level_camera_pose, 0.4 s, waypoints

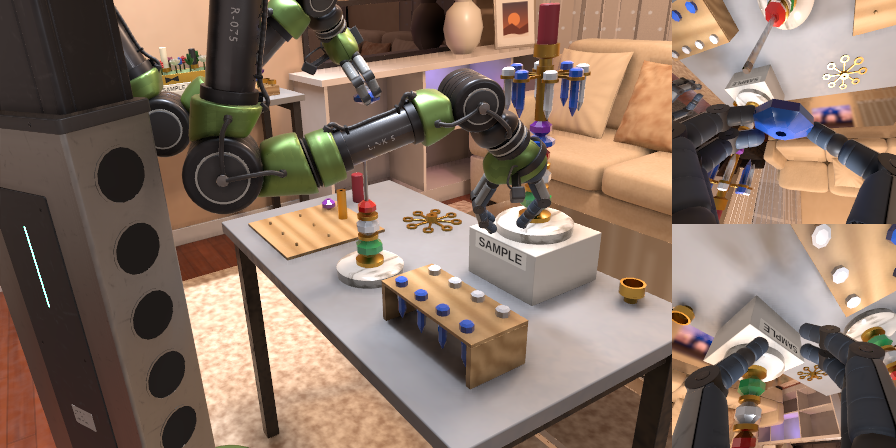R 251 358 828, 4 94 34, -99 0 11, 31, tips 0 -24 146, 12 24 147, -12 24 147. L 55 197 1078, 46 89 -4, -9 9 99, 39, tips 0 28 129, 12 -31 131, -12 -25 130. Base. Camera 538, -3 39 92, 100 7 0
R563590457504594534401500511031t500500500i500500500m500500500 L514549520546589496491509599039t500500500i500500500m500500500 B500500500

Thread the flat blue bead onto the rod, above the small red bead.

L511554509546589495491510599024t500489496i500513496m500506498
